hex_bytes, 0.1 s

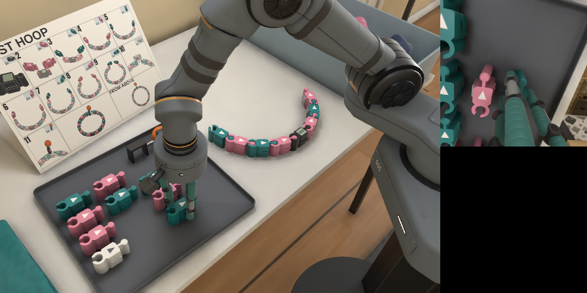R -58 735 511, -1 100 0, 100 1 8, 37. Base. Camera 766, 2 73 68, 100 -3 0

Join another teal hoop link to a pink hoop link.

8008007A6800800800CCA800800800
